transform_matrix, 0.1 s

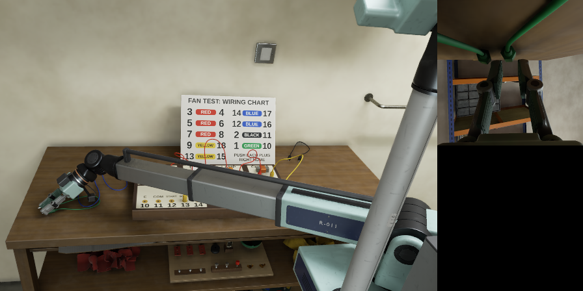R 524 958 28, -29 75 -59, -93 -36 0, 20. Base. Camera -560 622 884, 85 -18 -49, -16 -98 9
matrix: 0.210 -0.934 -0.289 0.524 -0.551 -0.357 0.754 0.958 -0.807 0.001 -0.590 0.028; gripper: 0.020
base: 0.000 0.000 0.000

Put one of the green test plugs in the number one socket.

matrix: 0.210 -0.934 -0.288 0.527 -0.551 -0.357 0.755 0.949 -0.808 0.000 -0.589 0.029
